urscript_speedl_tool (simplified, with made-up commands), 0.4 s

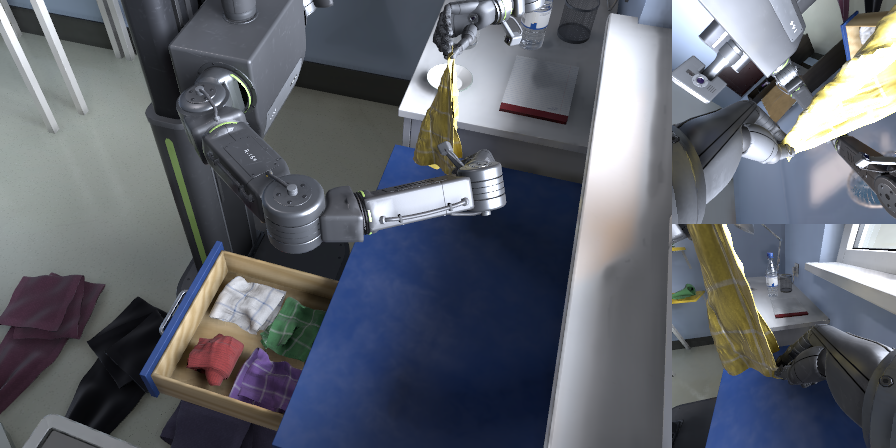R 199 884 858, -42 76 50, 77 0 64, 0, tips 11 38 104, 18 42 106, 2 39 106, -10 38 102, -24 39 92. L 170 673 926, -30 9 -95, 95 -9 -31, 0, tips 11 -34 105, 15 -40 105, 3 -39 105, -11 -38 102, -23 -40 92. Base. Camera 1217, -2 77 64, 100 3 0

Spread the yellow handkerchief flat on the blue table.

right: speedl(in_tool([-0.008, -0.076, -0.042, -0.19, -0.46, 0.28]), a=5)
right: rq_move(255)
right: set_thumb([0.000, 0.000, 0.000])
right: set_index([0.000, 0.000, 0.000])
right: set_middle([0.000, 0.000, 0.000])
right: set_ring([0.000, 0.000, 0.000])
right: set_little([0.000, 0.000, 0.000])
left: speedl(in_tool([0.039, -0.015, -0.017, -0.18, -0.01, -0.01]), a=5)
left: rq_move(255)
left: set_thumb([0.000, 0.000, 0.000])
left: set_index([0.000, 0.000, 0.000])
left: set_middle([0.000, 0.000, 0.000])
left: set_ring([0.000, 0.000, 0.000])
left: set_little([0.000, 0.000, 0.000])
set_base([0.000, 0.000, 0.000])
